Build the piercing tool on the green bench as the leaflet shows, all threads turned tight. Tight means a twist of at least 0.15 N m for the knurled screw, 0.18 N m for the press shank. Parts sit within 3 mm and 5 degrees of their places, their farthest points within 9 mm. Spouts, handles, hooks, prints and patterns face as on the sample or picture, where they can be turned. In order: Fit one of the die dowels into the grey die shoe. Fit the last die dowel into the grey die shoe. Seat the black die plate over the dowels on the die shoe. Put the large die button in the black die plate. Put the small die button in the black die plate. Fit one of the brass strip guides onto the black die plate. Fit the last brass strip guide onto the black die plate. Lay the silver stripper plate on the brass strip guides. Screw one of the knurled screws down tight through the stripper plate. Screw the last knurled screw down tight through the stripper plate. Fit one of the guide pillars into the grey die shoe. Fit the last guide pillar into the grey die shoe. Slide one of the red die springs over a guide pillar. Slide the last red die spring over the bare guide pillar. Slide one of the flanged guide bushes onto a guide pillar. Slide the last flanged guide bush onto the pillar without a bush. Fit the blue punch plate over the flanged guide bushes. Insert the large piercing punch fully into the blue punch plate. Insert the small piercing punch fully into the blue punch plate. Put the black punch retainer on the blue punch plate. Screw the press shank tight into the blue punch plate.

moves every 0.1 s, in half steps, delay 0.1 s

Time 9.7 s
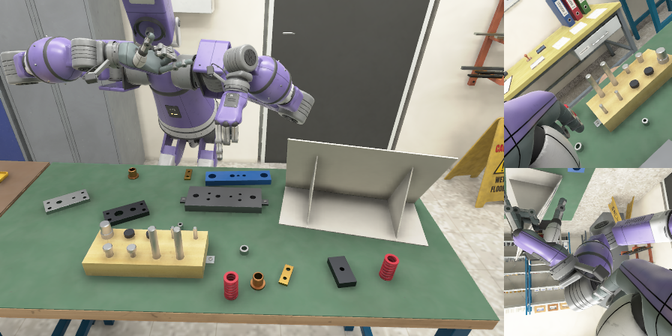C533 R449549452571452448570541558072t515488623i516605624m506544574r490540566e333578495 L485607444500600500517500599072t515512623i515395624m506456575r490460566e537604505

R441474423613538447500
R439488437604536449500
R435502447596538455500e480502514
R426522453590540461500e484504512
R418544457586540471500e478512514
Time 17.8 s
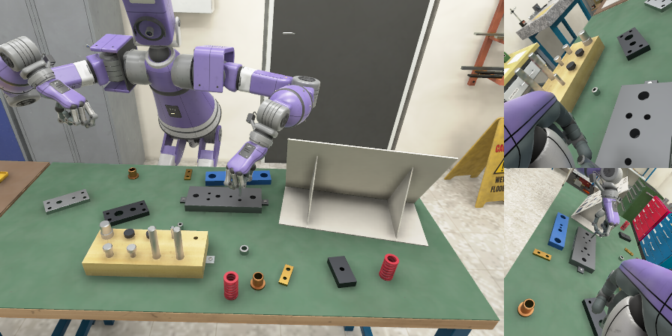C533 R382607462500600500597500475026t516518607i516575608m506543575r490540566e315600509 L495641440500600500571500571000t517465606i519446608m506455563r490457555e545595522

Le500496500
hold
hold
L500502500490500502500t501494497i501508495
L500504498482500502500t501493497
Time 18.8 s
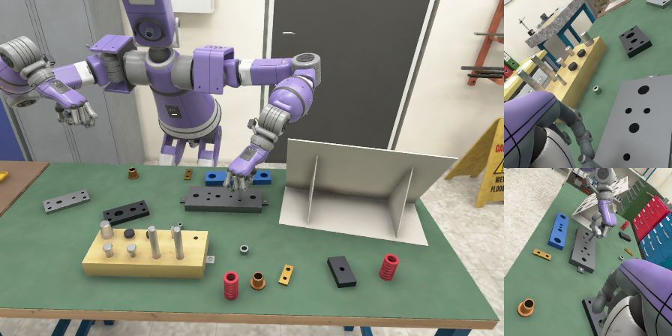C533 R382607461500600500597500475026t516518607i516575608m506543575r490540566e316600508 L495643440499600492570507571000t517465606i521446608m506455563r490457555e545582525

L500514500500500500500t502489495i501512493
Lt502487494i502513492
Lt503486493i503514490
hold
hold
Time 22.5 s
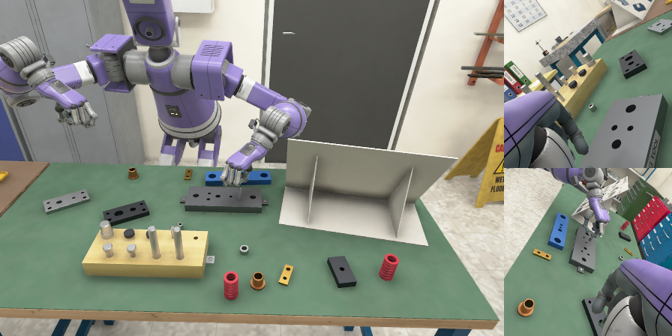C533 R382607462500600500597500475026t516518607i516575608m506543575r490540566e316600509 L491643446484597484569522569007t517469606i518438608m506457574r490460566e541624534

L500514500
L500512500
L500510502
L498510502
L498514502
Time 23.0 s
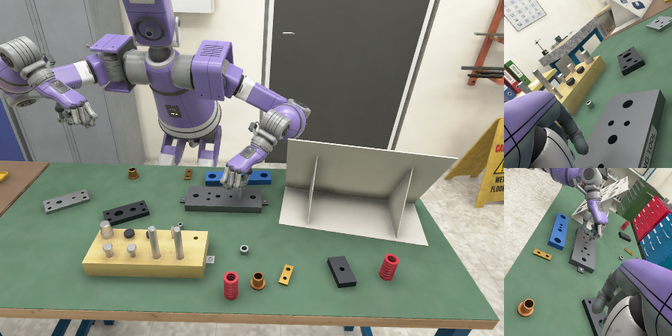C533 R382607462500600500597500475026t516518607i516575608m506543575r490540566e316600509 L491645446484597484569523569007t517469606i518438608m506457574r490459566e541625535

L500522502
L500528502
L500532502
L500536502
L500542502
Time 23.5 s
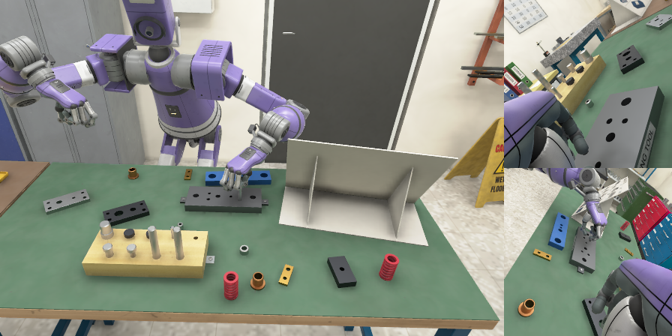C533 R382607462500600500597500475026t516518607i516575608m506543575r490540566e315600509 L491647446485597481569524569007t517469606i518438608m506457574r490459563e540627536

L500546504r500501505
L502548504r500502505
Lr500502506
Lr500501505
Lr500501505
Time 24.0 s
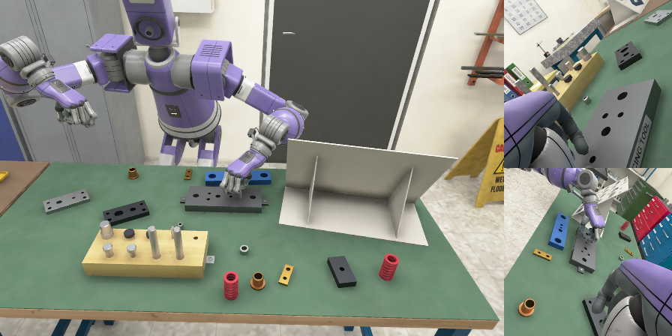C533 R382607462500600500597500475026t516518607i516575608m506543575r490540566e315600509 L491650446486597480569524568006t517469606i518438608m506457574r490460564e539628537

Lr500501506
L500532504t500503500i500497500
L500516504t500507501i499493500
L500498502508502504500r501501506
L500480502t499504500r501501505
L498464500t500501499
L492450494502510498500r500500498
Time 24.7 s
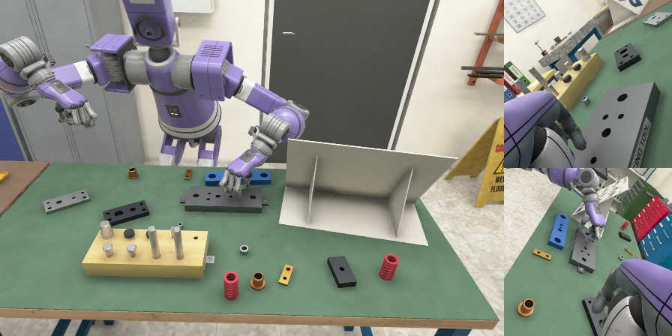C533 R382607461500600500597500475026t516518607i516575608m506543575r490540566e316600509 L491647446484597483569523569016t517475607i517431608m506457574r491461570e540626535

L486450488502520494500r499499497
L480458480502524494500r499499497
L476470478500524494500
L472474476500522494500r500500499
L478480476500518494500
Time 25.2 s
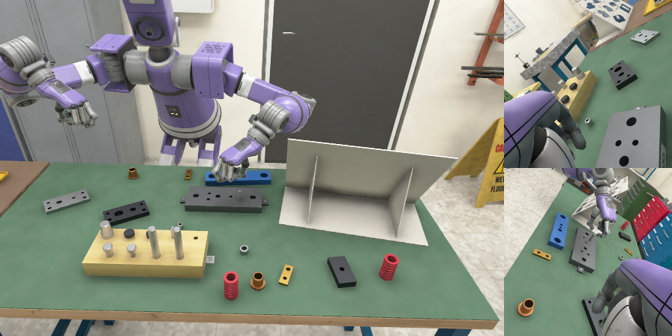C533 R382607462500600500597500475026t516518607i516575608m506543575r490540566e316600509 L486636442487598487581518555016t517475606i517431608m506457574r490460567e544608523

L482484474502512496500
L478488476502510498500
L474486474502510496500
L476486476500508496500e465542446
L476486476500508496500e463538448
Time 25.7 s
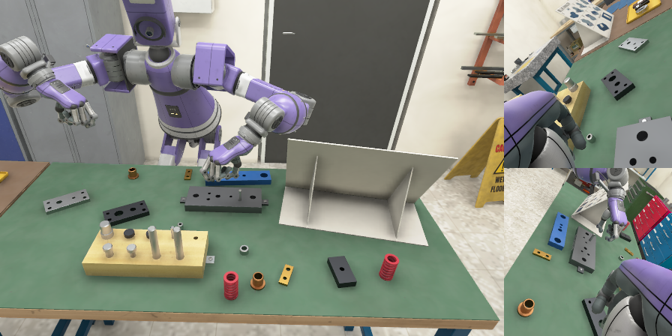C533 R382607462500600500597500475026t516518607i516575608m506543575r490540566e316600509 L480632436490599490588514546016t517475606i517431608m506457574r490460566e538613510

L464484460504506496500
L445478435506500494500
L433476417508492492500
L433480411508482492500
L439488409506474494500
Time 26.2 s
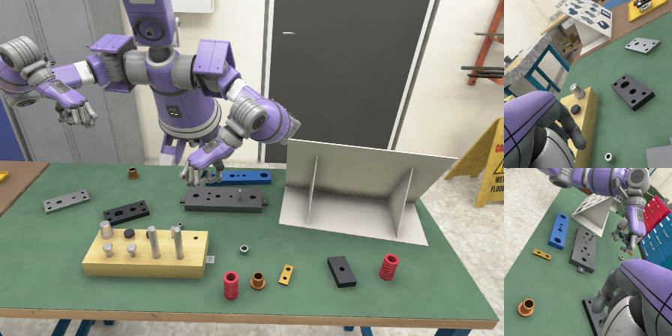C533 R382607461500600500597500475026t516518607i516575608m506543575r490540566e316600509 L466626418495600496587506549016t517475606i517431608m506457574r490460566e519616487

L445498403504470496500
L459514410504470496500
L477530424502472496500
L491542448500478498500
L500544472500486498500
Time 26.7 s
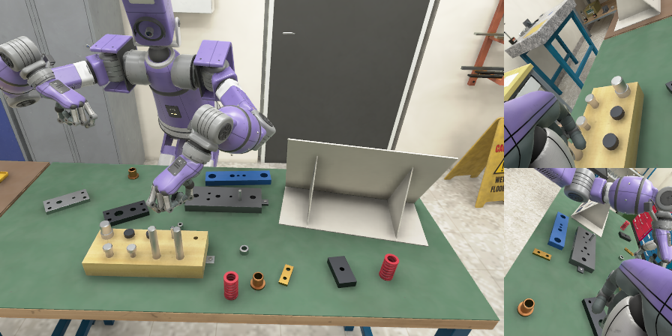C533 R382607461500600500597500475026t516518607i516575608m506543575r490540566e316600509 L457630399499600500574500567016t517475606i517431608m506457574r490460566e502612474

L504536490500492498500
L502516496498496500500
hold
L502500500
hold
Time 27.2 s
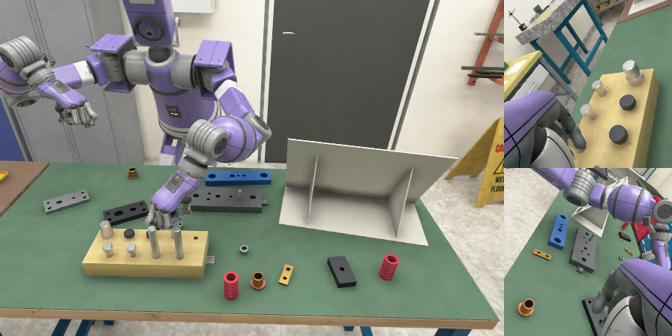C533 R382607462500600500597500475026t516518607i516575608m506543575r490540566e316600509 L457635396500600500571500571016t517475606i517431608m506457574r490460566e502614475

hold
L500514500t500497500i500503500
L500526500t500495500i500505500
L500530500
L500526500i501505500
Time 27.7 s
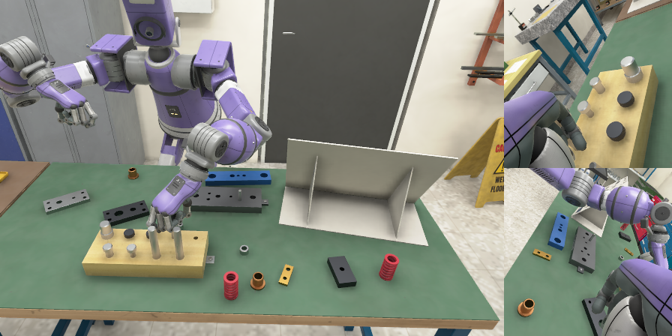C533 R382607462500600500597500475026t516518607i516575608m506543575r490540566e316600509 L457639397500600500571500571012t517472606i517434608m506457574r490460566e502616476

L500520500i501505500
L500514500t500499500i501505500
L500508500t500498500i500505500
Lt500497500i500505500
Lt500496500i500505500
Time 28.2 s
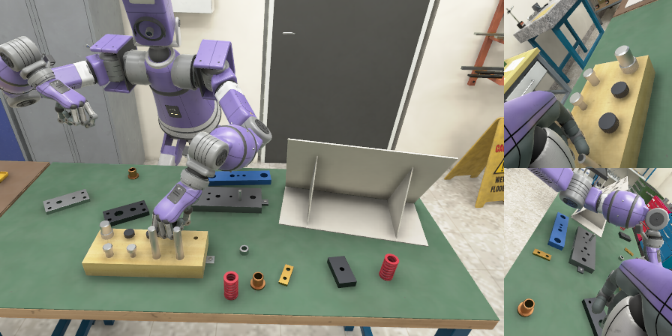C533 R382607462500600500597500475026t516518607i516575608m506543575r490540566e316600509 L457643396500600500571500571004t517468606i518442608m506457574r490460566e502618476

Lt500496500i500505500
Li501505500
Lt501499499i501503498
Lt501494496i502507495m500500498r500500498
Lt501489493i502511492m500500497r500500497
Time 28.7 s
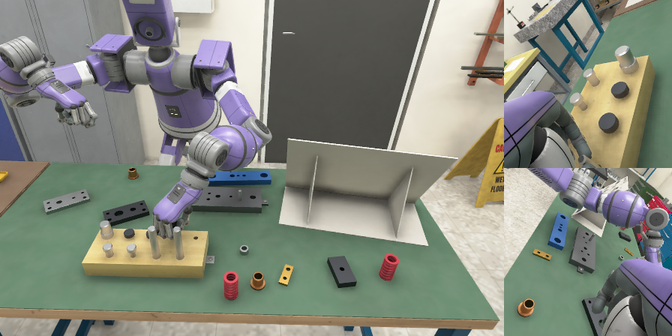C533 R382607462500600500597500475026t516518607i516575608m506543575r490540566e316600509 L457643396500600500571500571000t518466607i519445608m506457574r490460566e502618476

Lt501487493i502512492m500500497
Lt502486493i502514491m500500497r500500497
Lm500500497r500500497
Lm500500497
Li503514491m500500497r500500497
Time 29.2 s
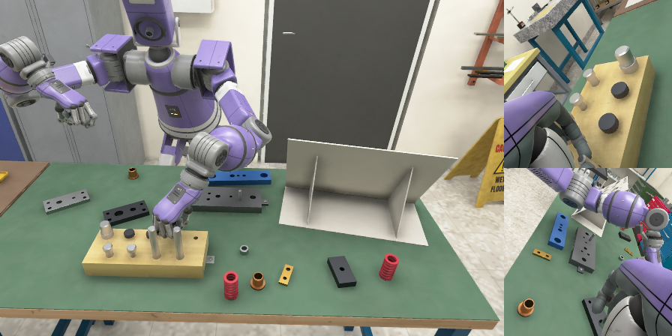C533 R382607462500600500597500475026t516518607i516575608m506543575r490540566e316600509 L457643396500600500571500571000t517465606i519445608m506456569r490460561e502618476

L502498500t501491496i502510494m500500497
L502482500t501495498i501507496m500500497r500499497
L502462504m500500497r500499497
L504454516t501493497i502509495m500500497
L510454530m500499498r500499498
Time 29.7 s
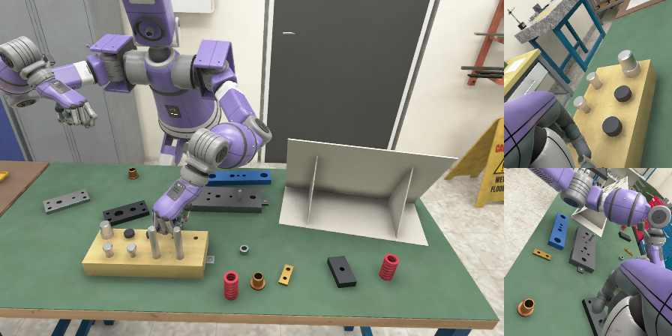C533 R382607461500600500597500475026t516518607i516575608m506543575r490540566e316600509 L457638397500600500571500571000t518465606i519445608m507456565r490459557e503616476

L519466556t501492496
L529478580t501491496i501509495m500499499r500498499e568506545
L535492596t501490495i501511493
L537500604t502488494i502512492
L535510606t502487493i503513491
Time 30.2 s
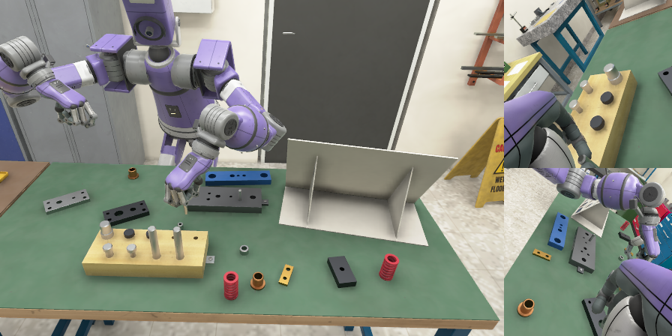C533 R382607462500600500597500475026t516518607i516575608m506543575r490540566e315600509 L464631416500600499570501571000t517465606i520446608m507455563r490457556e520617489

L535516600t502486492i501514490
L529524586i502514491
L523530568
L516536544
L508536524
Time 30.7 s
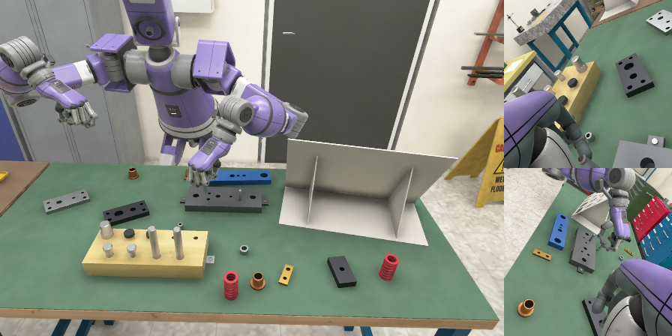C533 R382607462500600500597500475026t516518607i516575608m506543575r490540566e315600509 L472637438500600499570500571000t517465606i519446609m507455563r490457556e536615508

L504524510
L502508502502500500500
L500500500
hold
L500500500498500502500
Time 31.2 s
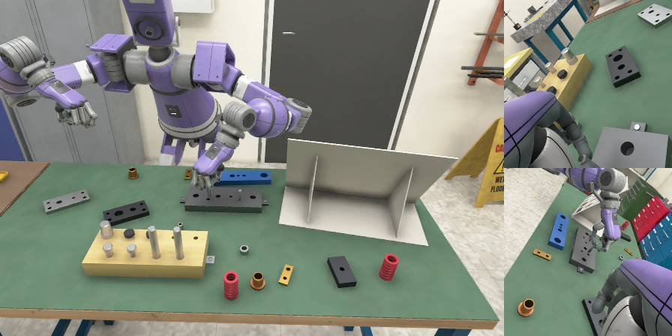C533 R382607462500600500597500475026t516518607i516575608m506543575r490540566e315600509 L473641440500600500570500571000t517465606i519446609m507455563r490457556e537615509

L500502498492500504500
L500506498486500508500
L498508498488500506500
L498508500
L500510500
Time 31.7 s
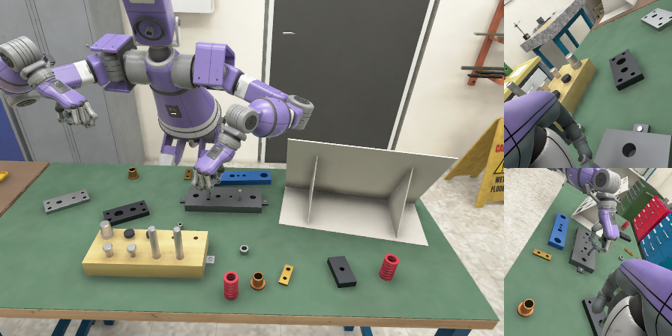C533 R382607462500600500597500475026t516518607i516575608m506543575r490540566e315600509 L472642440496600492570508571000t517465606i519446609m507455563r490457556e539613514

L500512500
L500512500
L500514500
L500514500
hold
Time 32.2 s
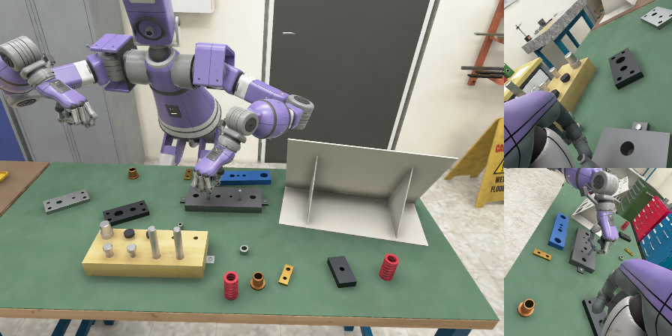C533 R382607462500600500597500475026t516518607i516575608m506543575r490540566e315600509 L472644440496600492570509571000t517465606i519446609m507455563r490457556e540613514

Lt503486494i503514490
hold
Lt502490496i502511493
L500506500t501496499i501504498
L500504500t500501500i501500500
L500502500t500502500i500499500
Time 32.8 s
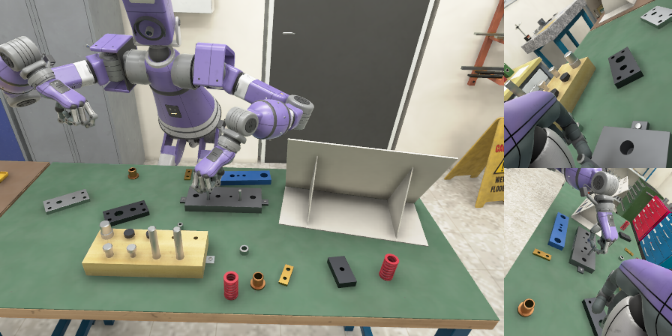C533 R382607462500600500597500475026t516518607i516575608m506543575r490540566e315600509 L472644440496600492570508571000t517465606i519445608m507455563r490457556e539614514

L500500500502500500500t500502500i500498500
L500492500508500496500t500503500i499497500
L498486502514498494500t500505501i499494500m500500502r500501502
L492484510506488500500t500503500i499493499m500501506r500501505
L486490518494478508500t500500501i499496499m500502507r500503507
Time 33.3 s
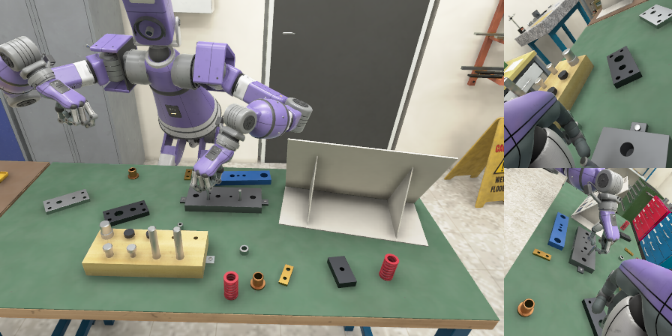C533 R382607461500600500597500475026t516518607i516575608m506543575r490540566e315600509 L472642441498600498568503574008t517471606i518439608m507456565r490458557e538614511

L480498524486472512500m500501507r500502507e526466536
L478502522482472512500t500498500m500500506r500501505e522468534
L482510516482472512500r500500503
L488512508484474510500r500500502
L494508502490484506500m500500501
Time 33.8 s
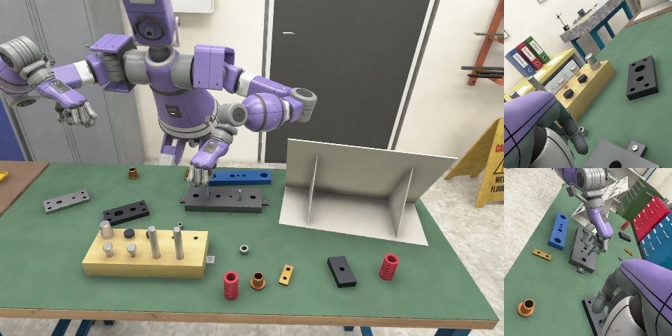C533 R382607462500600500597500475026t516518607i516575608m506543575r490540566e316600509 L467643445490598481545522587007t517468606i518437608m507457573r490460565e543609519

hold
hold
L500502500
hold
L500506500
L500510500
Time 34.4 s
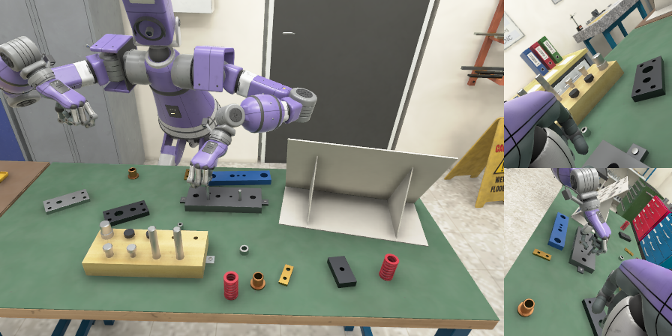C533 R382607462500600500597500475026t516518607i516575608m506543575r490540566e315600509 L466644444490597480544523587006t517468606i518437608m507457574r490460566e543609520

L500512500
L500512500
L500512500
L502510500
L502516502
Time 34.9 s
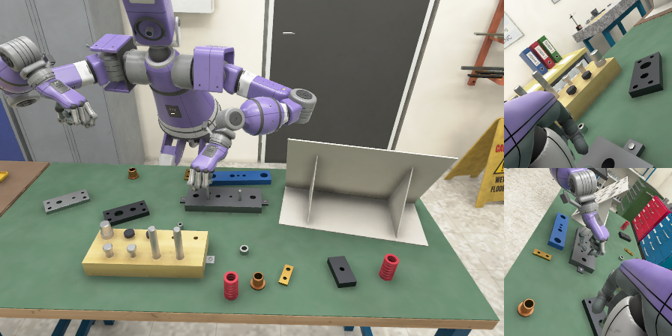C533 R382607462500600500597500475026t516518607i516575608m506543575r490540566e315600509 L467646444490597479544523587006t517468606i518437608m507457574r490460565e543610520

L502526502
L500534502r500500502
L500540502504500502500r500500503
L500546502
L502550502r500501505
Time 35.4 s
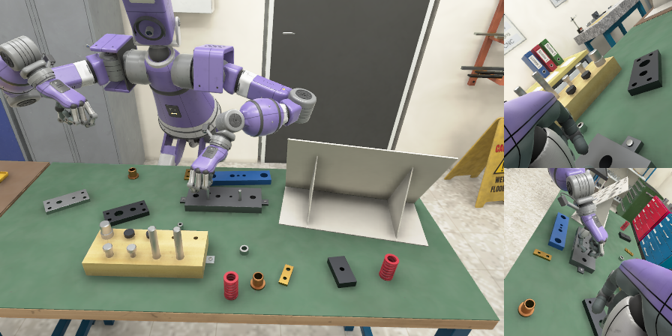C533 R382607462500600500597500475026t516518607i516575608m506543575r490540566e315600509 L467648444491597476545525586006t517468606i518437608m507457574r490459563e543611521

L502546502
Lr500502506
hold
Lr500502506
L502530502r500501506
L502516502
L500496502r501501507
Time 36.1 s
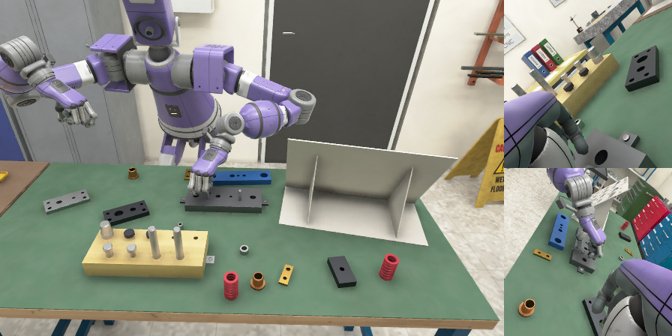C533 R382607462500600500597500475026t516518607i516575608m506543575r490540566e315600509 L467649444491597477545525586006t517468606i518437608m507457574r490460564e543611521

L500472500
L500448498
L500434500r500499497
L500436502r499499496
L500460500r499499496
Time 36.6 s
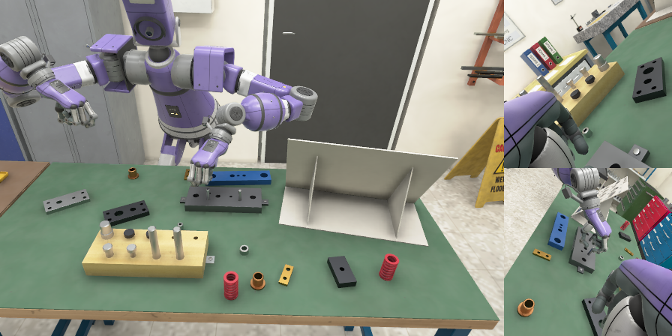C533 R382607462500600500597500475026t516518607i516575608m506543575r490540566e316600509 L467638445490597479544523587006t517468606i518437608m507457574r491460569e543606519

hold
Lr500500499
hold
L500500500
Lt501503505i499496506m499500505
Lt501514514i500483515m499496521
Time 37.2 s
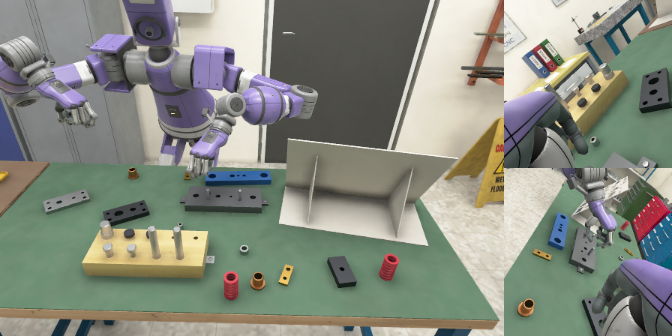C533 R382607462500600500597500475026t516518607i516575608m506543575r490540566e316600509 L467635445490597480544523587007t517469607i517437609m506457574r490460566e543606519

Lt502531518i502468517m498475543
Lt499535513i507463510m499451546
Lt497530504i505477503m500442530
Li504490499m502462509
Lt498507498i502497499m502479500
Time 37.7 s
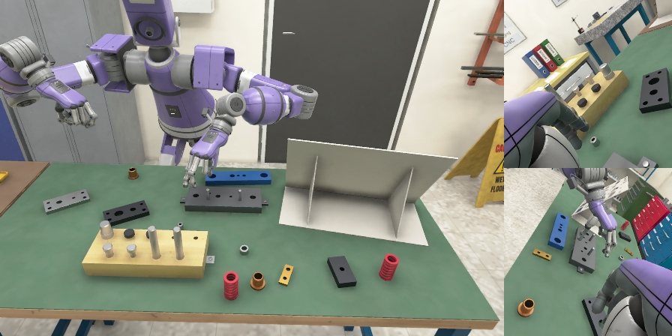C533 R382607462500600500597500475026t516518607i516575608m506543575r490540566e315600509 L467635445490597480544523587096t516510624i523396625m506399626r490460566e543606519

hold
hold
Lm500499500
hold
L496500502502498500500t500491502i500504501m500504500
L480500506508490498500t500490502i500509501m500510500
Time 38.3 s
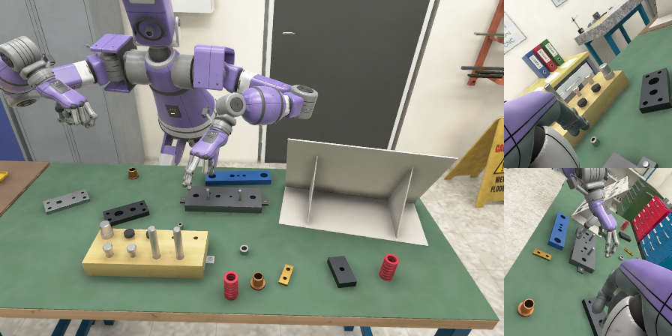C533 R382607462500600500597500475026t516518607i516575608m506543575r490540566e315600509 L466635445490597480543522587096t515511623i524397625m506394626r490460566e543607518

L462498508514482496500t500491501i500510500m500511500
L450498510516480496500t500495500m500509500
L448498513516478494500t500497500
L448498513518476494500t500492501i500495500m500504500
L452496514516478494500t499500500i500496500m500500499
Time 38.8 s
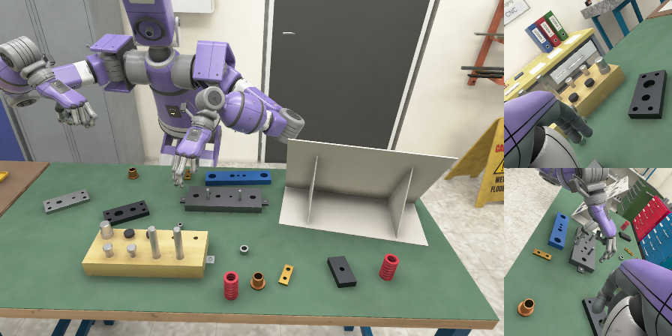C533 R382607462500600500597500475026t516518607i516575608m506543575r490540566e316600509 L453635449496600494525506597077t515498625i524404626m506407626r490460566e526623498

L460498510512482492500t500495500i500504500m500502500e441498435
L470498508510486494500t500488500i499511500m500506500r500500497e460484452
L484498504t501478500i499514500m500511500e482488476
L496500502t500505499i500497499m500498500r500500501
Lr500500502
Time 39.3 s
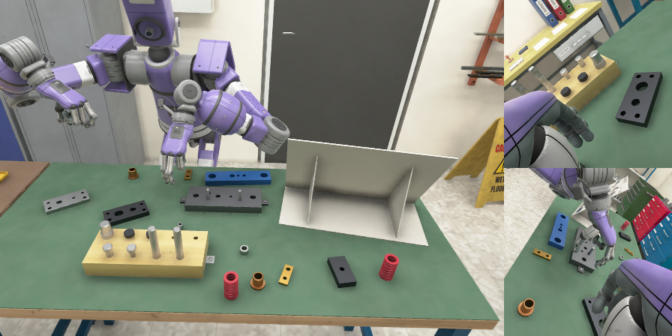C533 R382607462500600500597500475026t516518607i516575608m506543575r490540566e316600509 L448634450500600500517500599061t515488625i523413626m506412625r490460565e517622488

hold
hold
R500498500 L500498500t500502500
R500490500e504498498 L500492500e496498500
R500478500e508492496 L500478500e492490502
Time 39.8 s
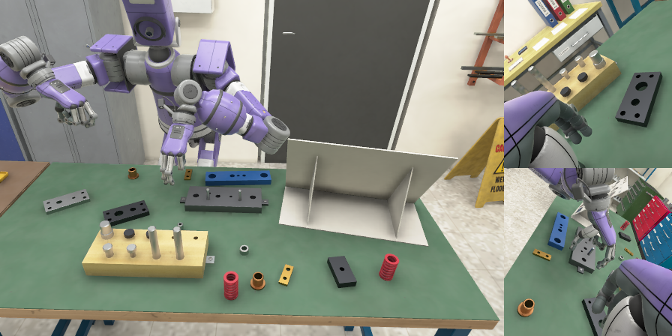C533 R382606462500600500597500475026t516518607i516575608m506543575r490540566e316599508 L448633450500600500517500599078t515499624i524407625m506407625r490460566e517622488

R500466500e512482496 L500466500e490478504
R500454500e512472496 L500454500e490468504
R500446502498500500500e514464496 L500446500498500500500e488462500
R502446502e512460496 L500444500e490460500
R500452500e510460500 L500452500e492460502
